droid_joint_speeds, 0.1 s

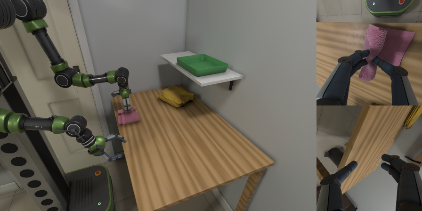R joints 12 -36 114 -15 -53 -33, 371 -266 855, 83 10 -54, 41 56 72, 56, tips 0 -37 146, 12 36 146, -12 36 147. L joints -24 6 92 -20 -105 -73, 465 44 868, -2 -33 -94, 5 94 -33, 3, tips 0 13 143, 12 -5 147, -12 -7 145. Torso joints 719. Base. Camera 367 -887 1457, 27 81 -52, 94 -33 -3

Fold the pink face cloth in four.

[0.00, 0.00, 0.00, 0.00, 0.00, 0.00, 0.55, 0.000, 0.000, 0.000, 0.000, 0.000, 0.000, 0.000, 0.000, 0.000, 0.23, -0.09, -0.01, 0.14, 0.20, -0.10, 1.00, 0.000, 0.000, 0.000, 0.000, 0.000, 0.000, 0.000, 0.000, 0.000, 0.000, 0.000, 0.000, 0.00]
